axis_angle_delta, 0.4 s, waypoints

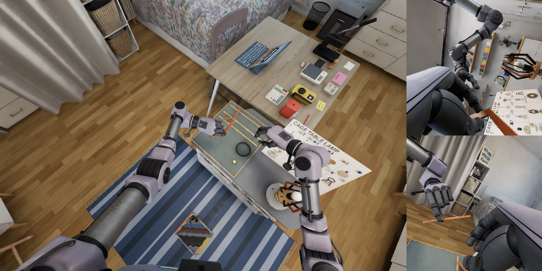R 475 -229 354, 20 35 -92, 74 55 37, 14, tips 14 32 125, 22 62 125, 5 62 126, -11 40 66, -27 38 59. L 520 -70 297, 18 -83 -52, 55 53 -65, 0, tips 14 -37 123, 21 -56 125, 5 -45 63, -12 -43 56, -28 -41 50. Base. Head 5 69. Camera 216 5 1006, 36 3 -93, 9 -100 0

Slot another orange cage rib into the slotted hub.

right position: 3.9 5.4 0.3; rotation: 0.27 -0.49 0.83 31.5; gripper: 1.4; thumb: 0.0 0.0 0.0; index: 0.0 0.0 0.0; ring: 0.0 0.0 0.0; little: 0.0 0.0 0.0
left position: -0.1 0.1 -0.1; rotation: 0.57 0.82 0.09 0.2; thumb: 0.4 -1.2 -0.4; index: -0.1 1.0 -0.4; middle: 0.0 0.0 0.0; ring: 0.0 0.0 0.0; little: 0.0 0.0 0.0
base: 0.0 0.0 0.0
